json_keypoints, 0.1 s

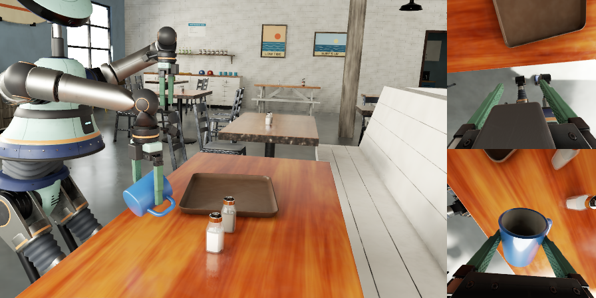R 523 -404 116, 2 5 -100, 82 -57 -1, 79. L 398 105 300, 0 0 -100, 0 -100 0, 80. Camera 882 -1326 439, -18 96 -20, 98 19 3
{"right": {"points": [521.2, -409.3, 235.7, 482.9, -375.3, 116.4, 564.0, -432.0, 115.3]}, "left": {"points": [397.7, 105.0, 419.9, 397.7, 55.0, 299.9, 397.6, 155.0, 299.9]}}

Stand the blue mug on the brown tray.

{"right": {"points": [526.1, -374.3, 235.3, 499.0, -329.8, 118.3, 572.8, -380.2, 116.2]}, "left": {"points": [397.4, 105.3, 419.9, 397.5, 55.2, 300.0, 397.4, 155.2, 299.9]}}
